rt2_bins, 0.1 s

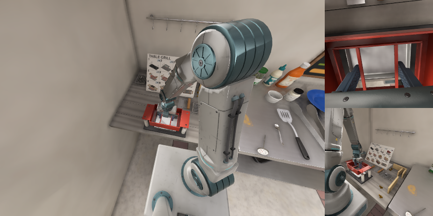R 351 205 92, 0 1 -100, -3 -100 -1, 72. Base. Camera -5 164 717, 56 11 -82, 19 -98 0

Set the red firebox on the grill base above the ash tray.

0 128 128 125 128 128 128 112 128 128 128
